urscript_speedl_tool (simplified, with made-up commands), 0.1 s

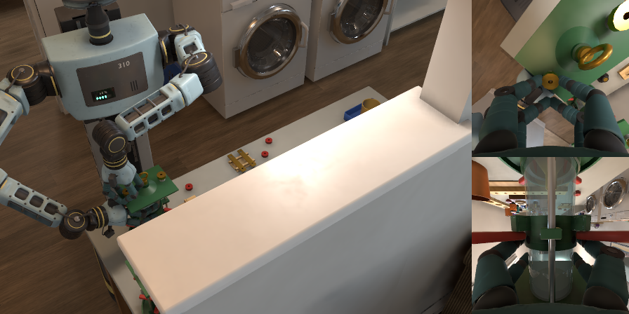R -280 1189 989, 79 27 55, -57 0 82, 67, tips 19 -41 131, 19 43 131, -19 39 131, -19 -37 131. L -324 1105 944, 0 100 0, 98 0 -18, 17, tips 18 17 129, 19 -17 131, -19 -5 126, -19 5 126. Base. Camera 1343, -1 71 70, 100 2 0

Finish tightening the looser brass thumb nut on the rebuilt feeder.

right: speedl(in_tool([0.000, 0.000, 0.000, 0.00, 0.00, 0.00]), a=5)
right: rq_move(135)
right: set_thumb([0.000, 0.000, 0.000])
right: set_index([0.000, 0.000, 0.000])
right: set_middle([0.010, -0.001, 0.000])
right: set_ring([0.000, 0.000, 0.000])
left: speedl(in_tool([0.006, -0.010, 0.000, -0.03, -0.07, 0.48]), a=5)
left: rq_move(251)
left: set_thumb([0.000, 0.000, 0.000])
left: set_index([0.000, 0.000, 0.000])
left: set_middle([0.000, 0.000, 0.000])
left: set_ring([0.000, 0.000, 0.000])
set_base([0.000, 0.000, 0.00])
